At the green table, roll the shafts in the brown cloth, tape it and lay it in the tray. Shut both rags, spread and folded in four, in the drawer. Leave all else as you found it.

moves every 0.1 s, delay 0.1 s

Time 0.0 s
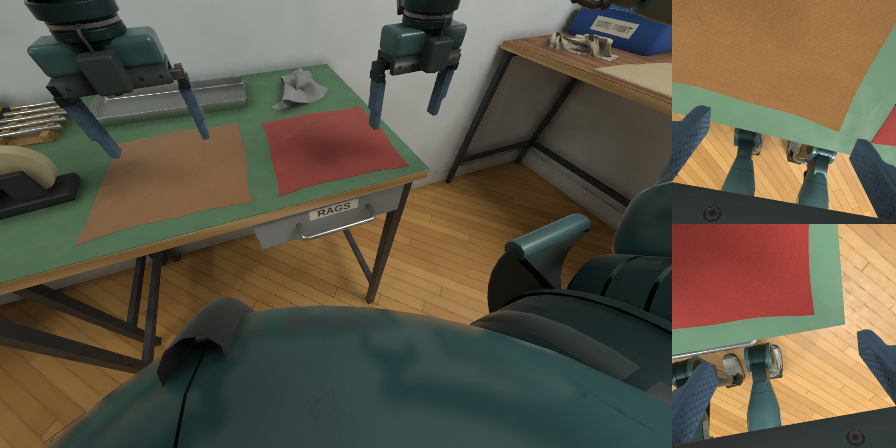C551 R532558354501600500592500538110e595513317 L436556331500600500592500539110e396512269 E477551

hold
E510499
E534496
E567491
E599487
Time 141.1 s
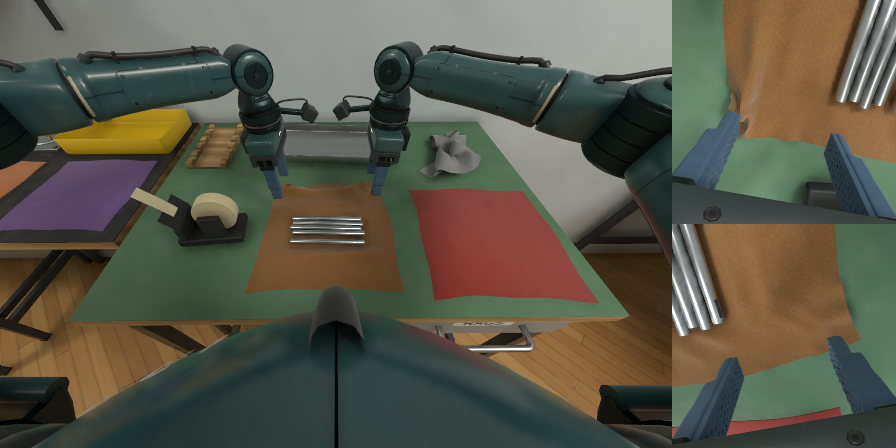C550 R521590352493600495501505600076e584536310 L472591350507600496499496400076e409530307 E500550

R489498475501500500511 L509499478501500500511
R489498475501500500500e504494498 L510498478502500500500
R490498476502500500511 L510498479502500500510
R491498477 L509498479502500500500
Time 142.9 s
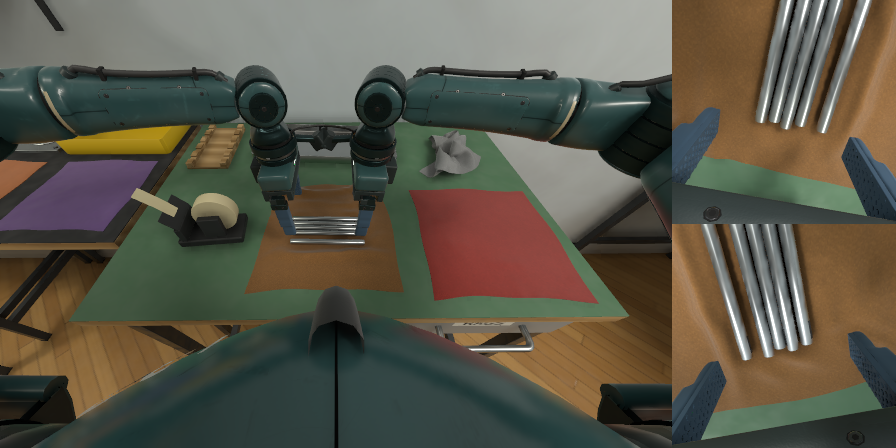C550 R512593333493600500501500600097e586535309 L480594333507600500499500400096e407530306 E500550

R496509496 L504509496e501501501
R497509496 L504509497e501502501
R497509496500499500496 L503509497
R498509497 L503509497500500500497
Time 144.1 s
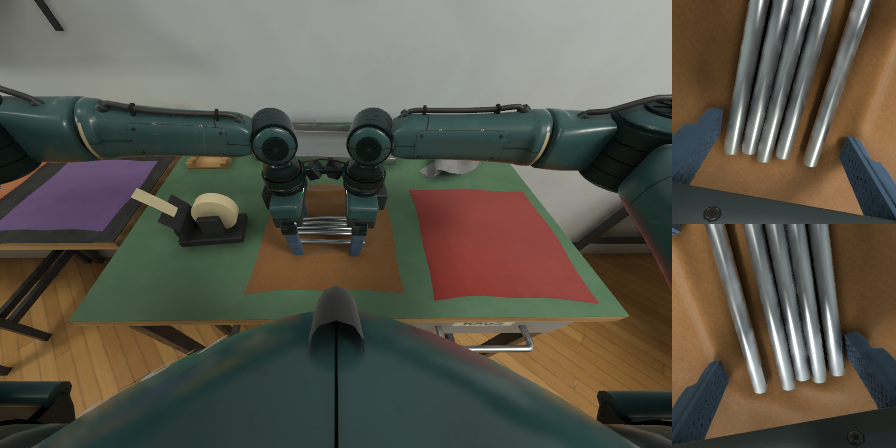C550 R509603328493600500500500600092e585541309 L482604329507600500499500400093e407534307 E500550

R500500489e502495499 L500500489
R500500489e500497500 L500500490
R500500490500500500500e502500499 L500500491
R500500493e500501500 L500500493
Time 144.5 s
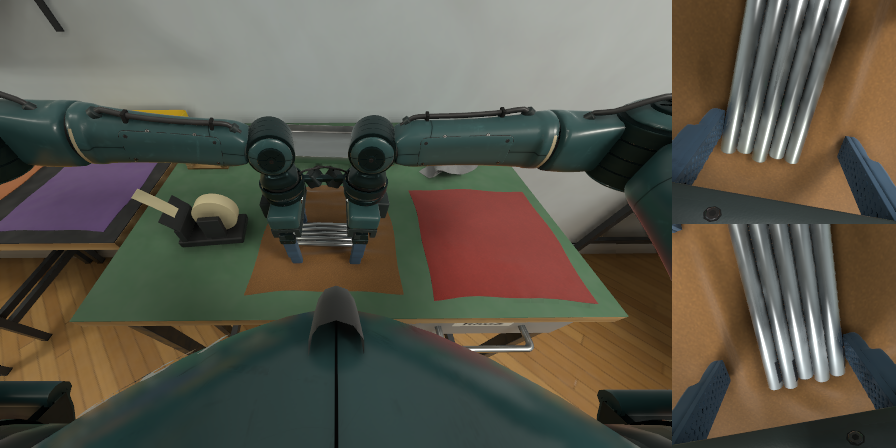C550 R510604324493600500501500600090e586540309 L482605324507600501499501400090e406535306 E500550

R500500496e499500500 L500500495
Re500500500
R500500499
hold
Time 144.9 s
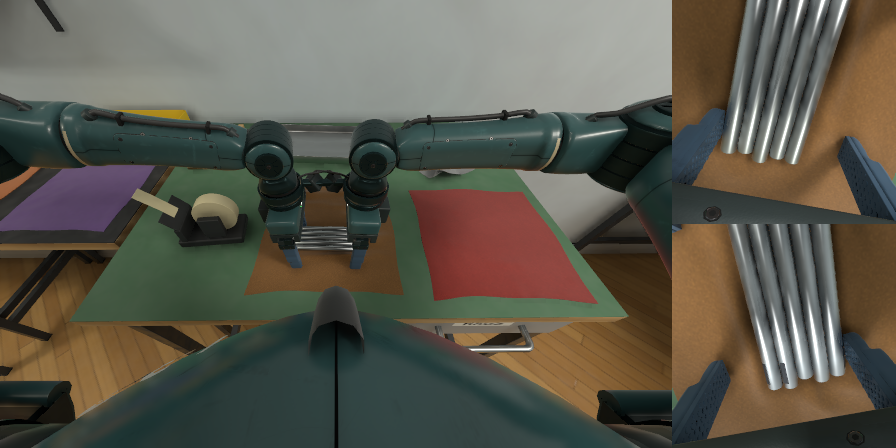C550 R510604322493600500501500600090e586540309 L482605322507600501499501400090e406534306 E500550

hold
hold
hold
hold
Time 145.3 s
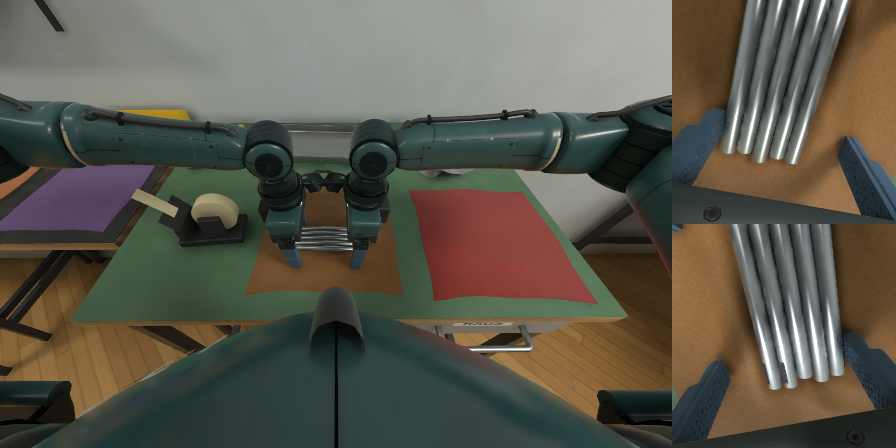C550 R510604322493600500501500600090e586540309 L482605322507600500499500400090e406534306 E500550

R500500499 L500500499
R500500497500500500494 L500500497500500500494
R500500495 L500499495
R500500492500500500494 L500499492499500500494
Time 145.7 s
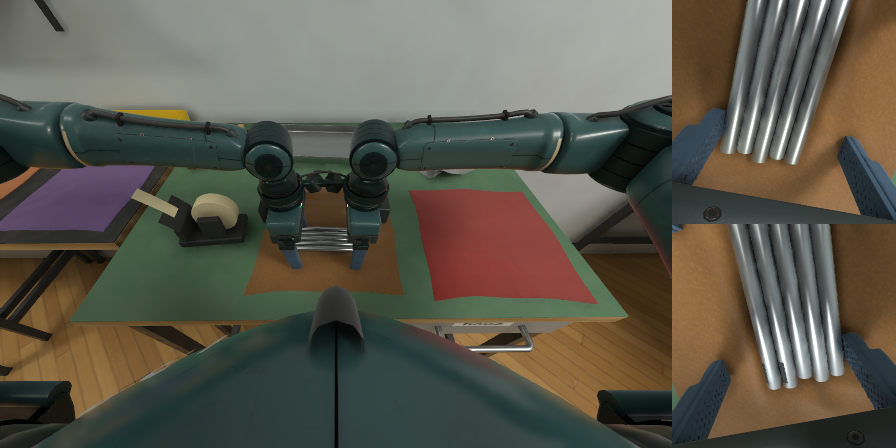C550 R509604321493600500501500600084e587540309 L482605321507600500499500400084e406534306 E500550

R500500491 L500500491
R500500491500500500496 L500500491500500500495
R499500491 L500500491
R499499492500500500495 L500500492500500500495
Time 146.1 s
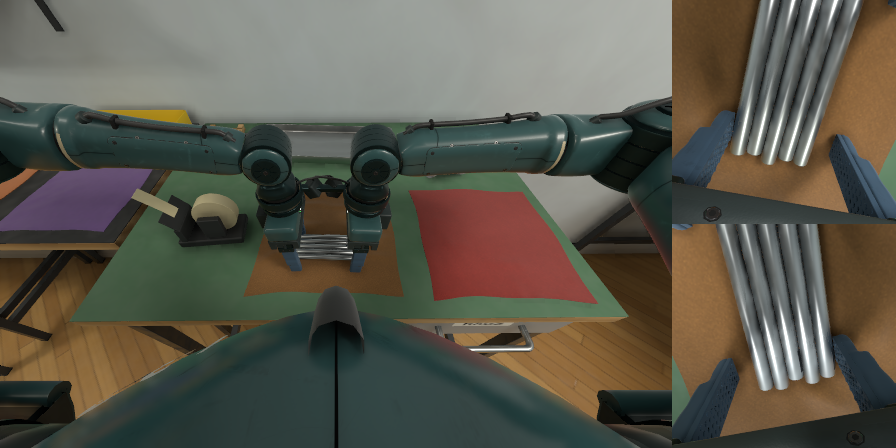C550 R509604318493600500501500600075e587540309 L482605318507600500499500400075e405534306 E500550

R500499493 L500500493
R500500495500500500495 L500500495500500500496
L500500499
R500500500
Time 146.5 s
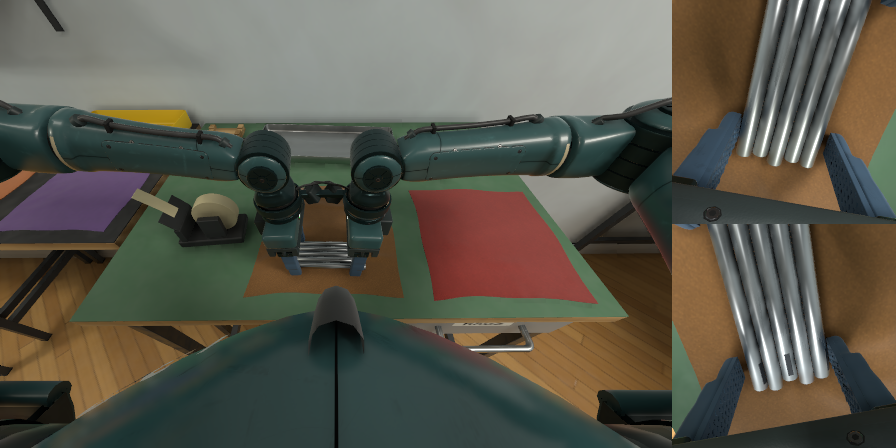C550 R509604315493600500501500600065e587540309 L482605315507600500499500400066e405534306 E500550

R500500501 L500500501
hold
R500500501 L500500501
L500500501500501500497
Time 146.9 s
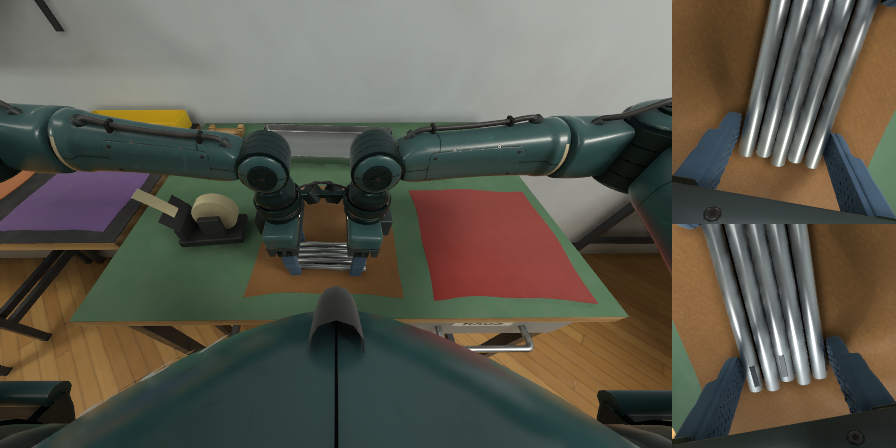C550 R509604315493600500501500600065e587540309 L482605316507600500499500400066e405534306 E500550

hold
hold
hold
hold
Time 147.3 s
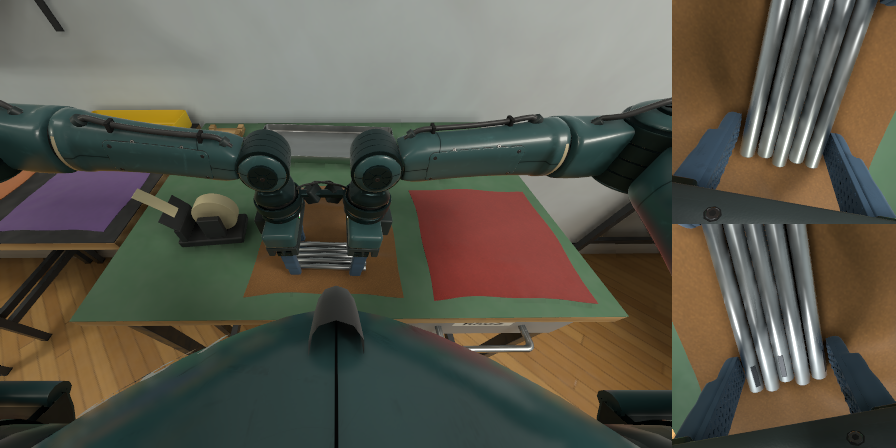C550 R509604316493600500501500600065e587540309 L482605316507600500498500400066e405534306 E500550

hold
hold
hold
R500500500500500500497
hold
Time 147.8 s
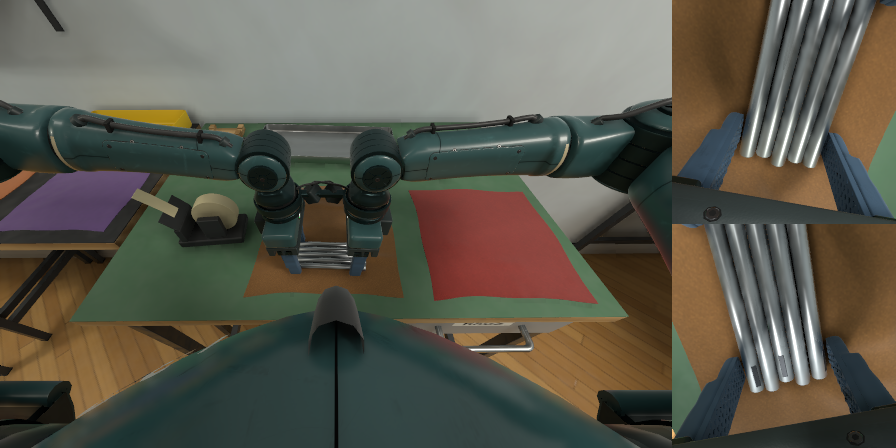C550 R509604316493600500501500600065e587540309 L482605316507600500498500400063e405534306 E500550

R500500500500500500495 L500500500500499500497
hold
R500500500500500500496 L500500500500500500497
hold
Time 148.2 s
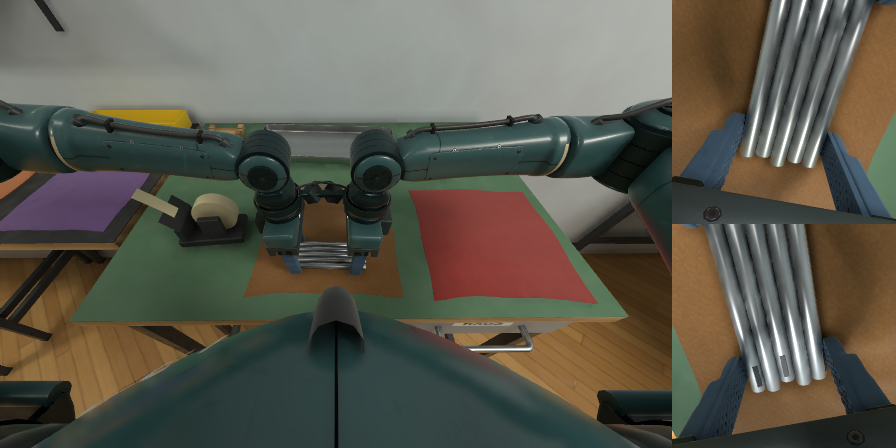C550 R509604316493600500501500600060e587540309 L482605316507600500499500400060e405534306 E500550

L500500500500500500494
R500500500500500500500
R500500500500500500493 L500500501500499500493
hold
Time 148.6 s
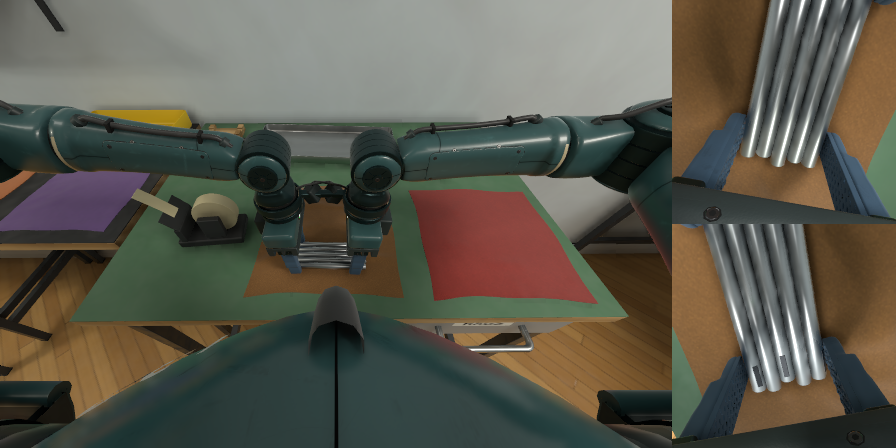C550 R509604316493600500501500600059e587540309 L482605316507600500499500400059e405534306 E500550

R500500500500500500493
hold
hold
hold
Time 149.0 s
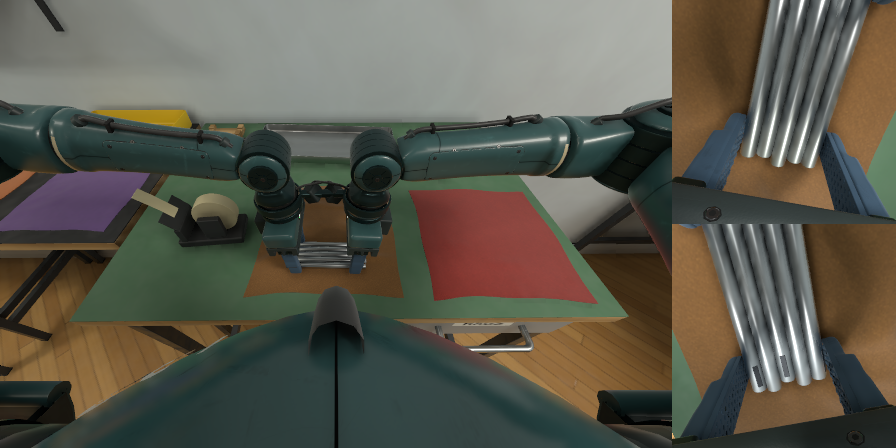C550 R509604316493600500501500600059e587540309 L482605316507600500499500400059e405534306 E500550

hold
hold
hold
hold
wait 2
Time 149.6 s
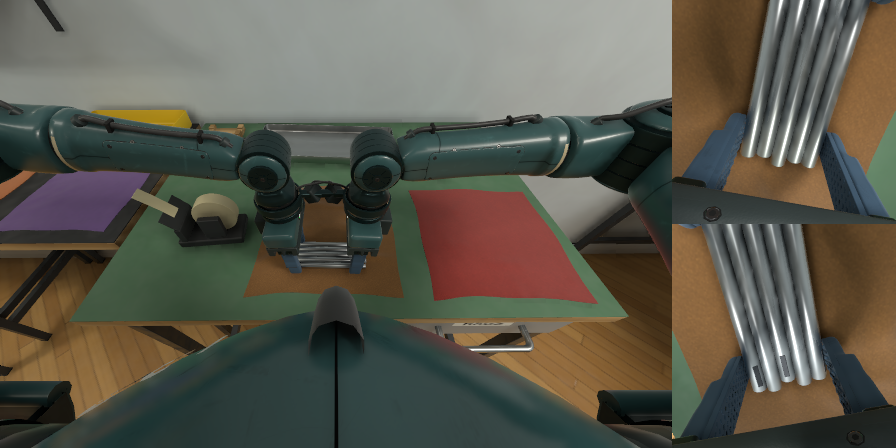C550 R509604316493600500501500600059e587540309 L482605316507600500498500400059e405534306 E500550

hold
hold
hold
hold
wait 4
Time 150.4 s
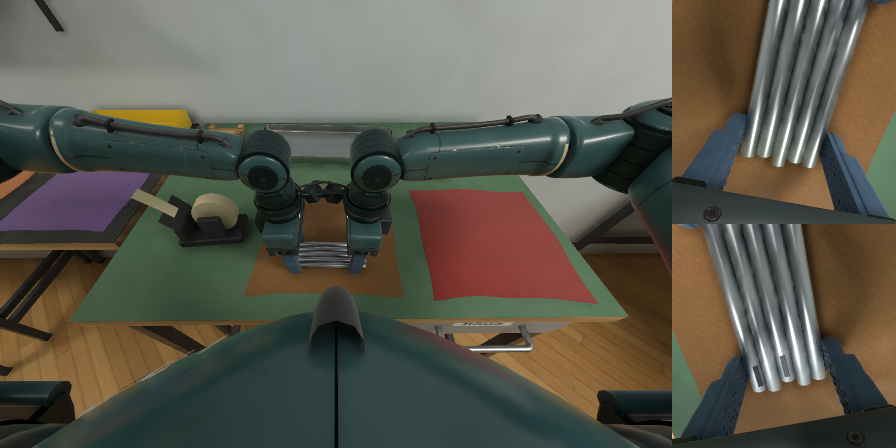C550 R509604316493600500501500600059e587540309 L482605316507600500498500400059e405534306 E500550

hold
hold
hold
hold
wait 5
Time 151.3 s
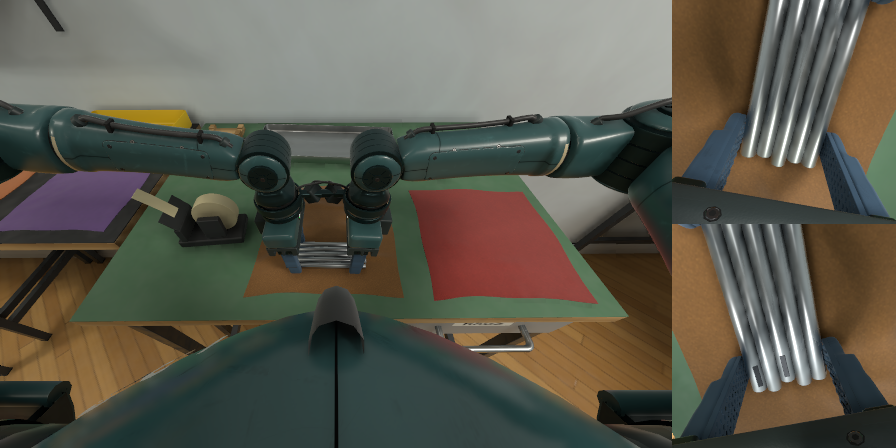C550 R509604316493600500501500600059e587540309 L482605316507600500498500400059e405534306 E500550

hold
hold
hold
hold
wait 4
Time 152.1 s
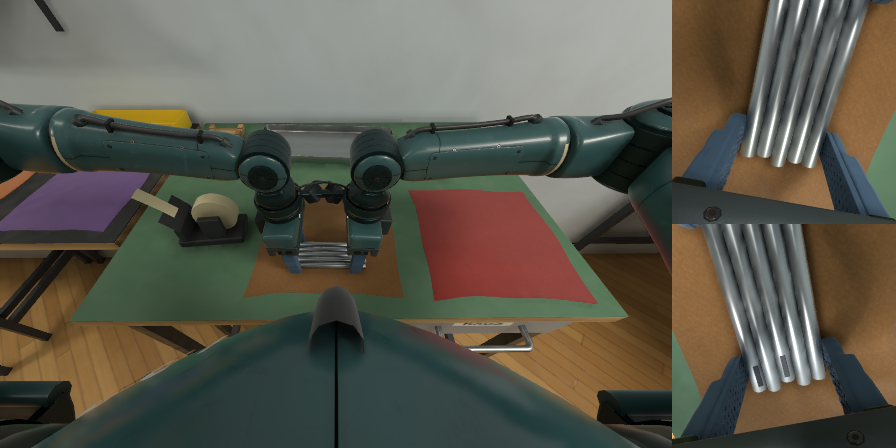C550 R509604316493600500501500600059e587540309 L482605316507600500498500400059e405534306 E500550

hold
hold
hold
hold
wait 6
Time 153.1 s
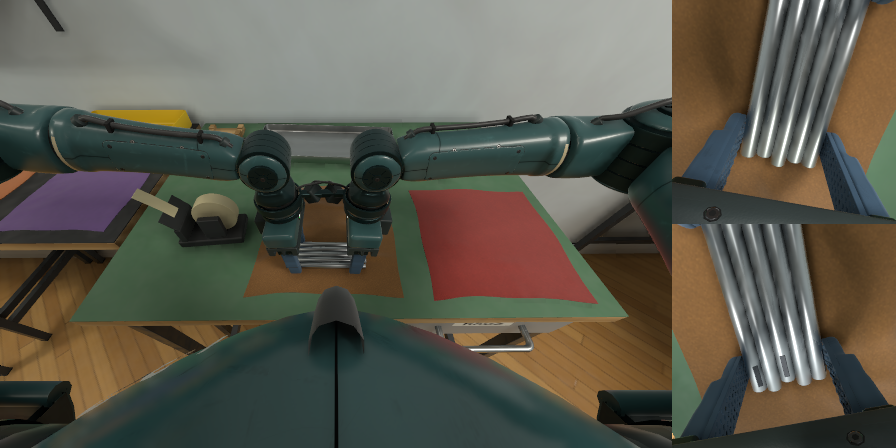C550 R509604316493600500501500600059e587540309 L482605316507600500498500400059e405534306 E500550

hold
hold
hold
hold
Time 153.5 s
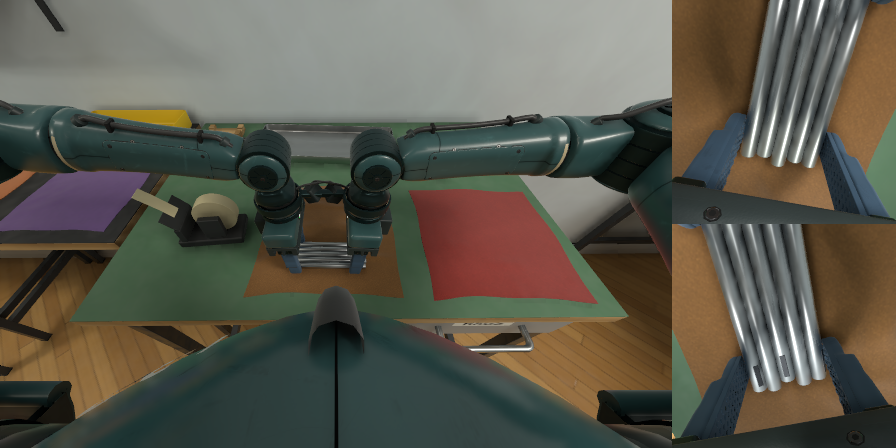C550 R509604316493600500501500600059e587540309 L482605316507600499498500400059e405534306 E500550

hold
hold
hold
hold
hold
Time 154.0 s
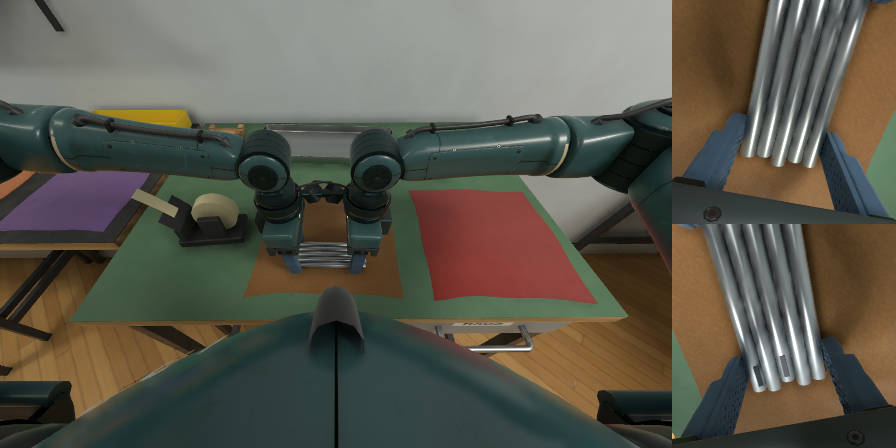C550 R509604316493600500501500600059e587540309 L482605316507600500498500400059e405534306 E500550

hold
hold
hold
hold
